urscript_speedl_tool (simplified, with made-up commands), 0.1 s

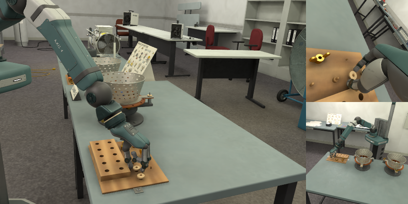R -27 442 702, 3 100 -1, 90 -3 -43, 12, tips 15 28 124, 15 67 125, 6 43 74. Base. Camera 459, 2 32 95, 100 -5 0

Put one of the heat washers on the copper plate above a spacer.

speedl(in_tool([0.000, 0.000, 0.000, 0.00, 0.00, 0.00]), a=5)
rq_move(242)
set_thumb([0.000, 0.000, 0.000])
set_index([0.000, 0.000, 0.000])
set_middle([0.000, 0.000, 0.000])
set_base([0.000, 0.000, 0.00])
